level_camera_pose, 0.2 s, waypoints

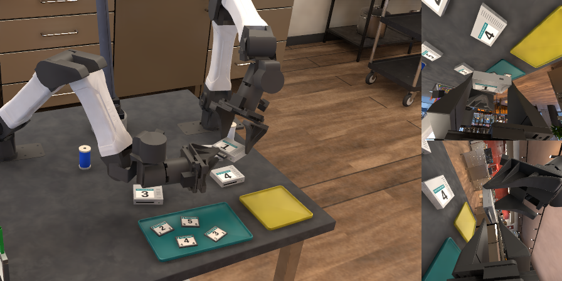R 91 733 1177, 93 -1 38, -1 -100 0, 24. L 144 727 1227, -31 87 -39, 78 1 -62, 69. Camera 857, 6 51 86, 99 -11 0
R523683544593499538499400500024 L536682557469587461578501438069

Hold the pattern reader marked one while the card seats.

R522683543592499538499400500024 L536682558469587461579500439064
